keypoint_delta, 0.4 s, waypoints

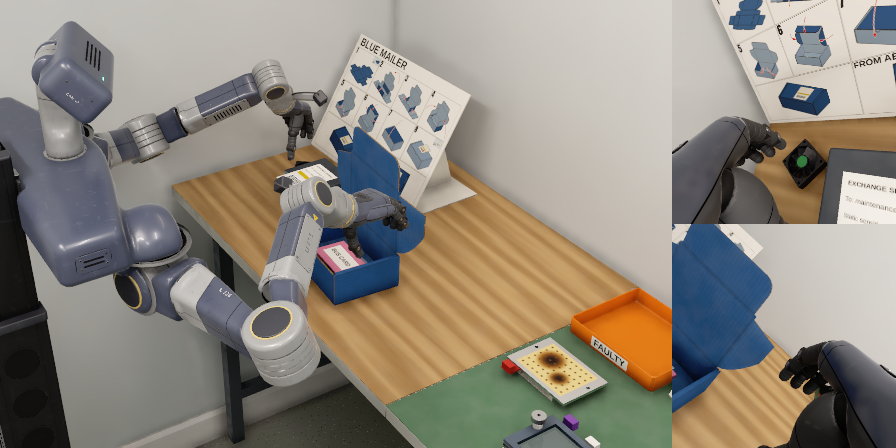R 65 1005 1554, 24 94 25, 65 -34 67, 68, tips 15 5 124, 21 88 125, 4 88 125, -13 89 122, -27 90 109. L -87 1103 2095, 0 100 2, -33 2 -94, 89, tips 15 6 124, 22 -99 126, 4 -99 125, -12 -99 122, -28 -99 105. Base. Camera 1221, 0 53 85, 100 0 0

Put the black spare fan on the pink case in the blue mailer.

R500500500497501497503498503t500500500i500500500m500500500r500500500l500500500 L520521569517500493482498511t500500500m500500500r500500500l500499499 B500500500
